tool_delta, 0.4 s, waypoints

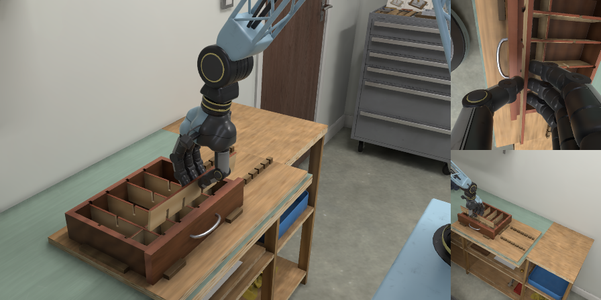R -52 521 890, -20 97 11, -81 -23 53, 0, tips 0 -14 176, 30 10 178, 0 10 178, -30 10 178. Base. Camera 700, 1 45 89, 100 -1 0

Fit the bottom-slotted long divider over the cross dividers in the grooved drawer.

R505637551513502501499t500518491i500491496m500490496r500491496 B500500500
